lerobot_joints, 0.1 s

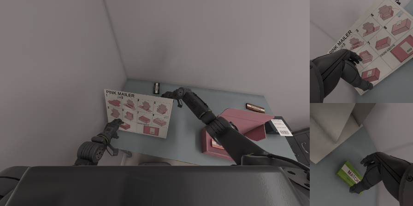R joints 37 16 -41 56 62 -48 -72, 599 -100 63, 28 -7 -96, 25 97 0, 71, tips 12 -2 105, 18 81 106, 3 81 105, -11 81 102, -23 79 90. L joints -40 13 2 139 15 -45 -4, 327 200 162, 27 -6 -96, -94 20 -28, 70, tips 12 2 104, 17 -80 106, 3 -81 106, -11 -81 102, -23 -79 90. Torso joints 928. Base. Head 0 56. Camera 124 0 736, 56 0 -83, 0 -100 0
{"right_j1.pos": 36.9, "right_j2.pos": 16.0, "right_j3.pos": -41.4, "right_j4.pos": 56.2, "right_j5.pos": 62.3, "right_j6.pos": -48.0, "right_j7.pos": -71.7, "right_grip.pos": 88, "right_thumb_x.pos": 12.3, "right_thumb_y.pos": -2.5, "right_thumb_z.pos": 104.5, "right_index_x.pos": 17.6, "right_index_y.pos": 80.6, "right_index_z.pos": 105.5, "right_middle_x.pos": 3.2, "right_middle_y.pos": 80.9, "right_middle_z.pos": 104.9, "right_ring_x.pos": -10.6, "right_ring_y.pos": 80.9, "right_ring_z.pos": 102.4, "right_little_x.pos": -22.7, "right_little_y.pos": 78.7, "right_little_z.pos": 90.3, "left_j1.pos": -40.3, "left_j2.pos": 13.3, "left_j3.pos": 1.8, "left_j4.pos": 139.4, "left_j5.pos": 15.0, "left_j6.pos": -45.4, "left_j7.pos": -4.4, "left_grip.pos": 86, "left_thumb_x.pos": 12.3, "left_thumb_y.pos": 1.7, "left_thumb_z.pos": 104.3, "left_index_x.pos": 17.5, "left_index_y.pos": -80.4, "left_index_z.pos": 105.7, "left_middle_x.pos": 3.1, "left_middle_y.pos": -80.6, "left_middle_z.pos": 105.5, "left_ring_x.pos": -10.6, "left_ring_y.pos": -80.7, "left_ring_z.pos": 102.1, "left_little_x.pos": -22.9, "left_little_y.pos": -79.2, "left_little_z.pos": 90.1, "t1.pos": 927.9, "forward.pos": 0.0, "left.pos": 0.0, "turn_left.pos": 0.0, "pan.pos": 0.0, "tilt.pos": 55.9}

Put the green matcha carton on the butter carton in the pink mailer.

{"right_j1.pos": 40.5, "right_j2.pos": 10.5, "right_j3.pos": -40.4, "right_j4.pos": 41.9, "right_j5.pos": 67.1, "right_j6.pos": -44.7, "right_j7.pos": -83.1, "right_grip.pos": 87, "right_thumb_x.pos": 12.3, "right_thumb_y.pos": -2.9, "right_thumb_z.pos": 104.4, "right_index_x.pos": 17.6, "right_index_y.pos": 80.9, "right_index_z.pos": 105.6, "right_middle_x.pos": 3.2, "right_middle_y.pos": 81.1, "right_middle_z.pos": 104.9, "right_ring_x.pos": -10.6, "right_ring_y.pos": 81.6, "right_ring_z.pos": 102.4, "right_little_x.pos": -22.9, "right_little_y.pos": 80.9, "right_little_z.pos": 89.3, "left_j1.pos": -40.4, "left_j2.pos": 13.3, "left_j3.pos": 1.8, "left_j4.pos": 139.4, "left_j5.pos": 15.0, "left_j6.pos": -45.3, "left_j7.pos": -4.4, "left_grip.pos": 86, "left_thumb_x.pos": 12.3, "left_thumb_y.pos": 1.6, "left_thumb_z.pos": 104.3, "left_index_x.pos": 17.4, "left_index_y.pos": -80.5, "left_index_z.pos": 105.6, "left_middle_x.pos": 3.1, "left_middle_y.pos": -81.5, "left_middle_z.pos": 105.5, "left_ring_x.pos": -10.6, "left_ring_y.pos": -80.8, "left_ring_z.pos": 102.1, "left_little_x.pos": -23.3, "left_little_y.pos": -80.9, "left_little_z.pos": 89.2, "t1.pos": 927.9, "forward.pos": 0.0, "left.pos": -0.1, "turn_left.pos": 0.0, "pan.pos": 0.0, "tilt.pos": 55.9}
